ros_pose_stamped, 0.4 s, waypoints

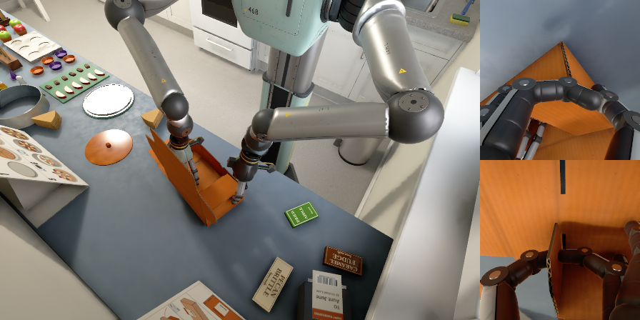R 523 -84 886, 14 -13 -98, 19 98 -10, 0, tips 0 -11 128, 23 82 143, 0 5 129, -23 77 145. L 478 140 933, 25 -14 -96, 80 59 12, 77, tips 0 48 145, 23 22 98, 0 -47 146, -23 -103 129. Base. Camera 818 382 1672, -48 -32 -81, -59 81 3
right_pose: {position: {x: 0.5227, y: -0.0841, z: 0.8857}, orientation: {x: 0.090, y: 0.991, z: -0.057, w: 0.077}}
right_gripper: {position: 0.0000}
right_thumb: {thumb_x: 0.0000, thumb_y: -0.0111, thumb_z: 0.1282}
right_index: {index_x: 0.0230, index_y: 0.0816, index_z: 0.1427}
right_middle: {middle_x: 0.0000, middle_y: 0.0049, middle_z: 0.1293}
right_ring: {ring_x: -0.0230, ring_y: 0.0773, ring_z: 0.1451}
left_pose: {position: {x: 0.4780, y: 0.1399, z: 0.9326}, orientation: {x: 0.452, y: 0.880, z: -0.006, w: 0.145}}
left_gripper: {position: 0.0772}
left_thumb: {thumb_x: 0.0000, thumb_y: 0.0484, thumb_z: 0.1448}
left_index: {index_x: 0.0230, index_y: 0.0217, index_z: 0.0977}
left_middle: {middle_x: 0.0000, middle_y: -0.0465, middle_z: 0.1463}
left_ring: {ring_x: -0.0230, ring_y: -0.1029, ring_z: 0.1288}
base: {forward: 0.0000, left: 0.0000, turn_left: 0.000}

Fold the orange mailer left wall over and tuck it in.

right_pose: {position: {x: 0.5203, y: -0.0876, z: 0.8723}, orientation: {x: 0.090, y: 0.989, z: -0.089, w: 0.076}}
right_thumb: {thumb_x: 0.0000, thumb_y: 0.0068, thumb_z: 0.1149}
right_index: {index_x: 0.0230, index_y: 0.0778, index_z: 0.1454}
right_middle: {middle_x: 0.0000, middle_y: -0.0233, middle_z: 0.1065}
right_ring: {ring_x: -0.0230, ring_y: 0.0781, ring_z: 0.1452}
left_pose: {position: {x: 0.4788, y: 0.1383, z: 0.9362}, orientation: {x: 0.476, y: 0.862, z: 0.044, w: 0.170}}
left_gripper: {position: 0.0762}
left_thumb: {thumb_x: 0.0000, thumb_y: 0.0480, thumb_z: 0.1453}
left_middle: {middle_x: 0.0000, middle_y: -0.0465, middle_z: 0.1464}
left_ring: {ring_x: -0.0230, ring_y: -0.1031, ring_z: 0.1286}
base: {forward: 0.0002, left: 0.0003, turn_left: 0.001}
